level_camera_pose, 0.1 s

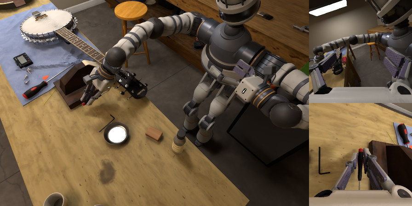R -274 603 451, -60 76 -23, -63 -28 72, 15. L 235 423 455, -48 6 88, 85 30 44, 120. Camera 670, 0 81 58, 100 0 0
R431651363440576477437472572015 L559606364452506588585530544120

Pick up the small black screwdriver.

R434640364439575475437472572000 L554606365447502585584511552080
